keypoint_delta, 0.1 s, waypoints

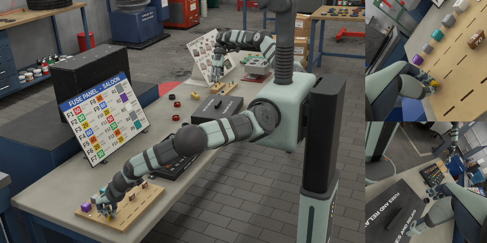R 145 723 1948, 0 100 0, -39 0 -92, 81, tips 13 -10 103, 18 89 104, 3 90 105, -11 90 102. L -313 899 1113, 0 100 0, 87 0 -50, 5, tips 12 -29 105, 21 -46 107, 5 -47 106, -8 -34 55. Base. Camera 920, -3 44 90, 100 6 0

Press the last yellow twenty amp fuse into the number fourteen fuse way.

R500500500501500500500500500 L500440500496500502504500498t502481492i498508495m500507496r500500498 B500500500
